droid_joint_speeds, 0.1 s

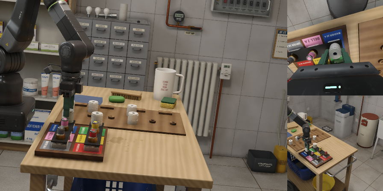R joints 33 30 105 0 45 157, 352 -270 937, 0 0 -100, 17 98 0, 40. Torso joints 476. Base. Camera 502 -1957 1447, 7 97 -24, 99 -4 10

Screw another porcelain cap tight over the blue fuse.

[-0.01, 0.01, -0.02, -0.03, 0.04, 0.17, 0.50, 0.000, 0.000, 0.000, 0.00]
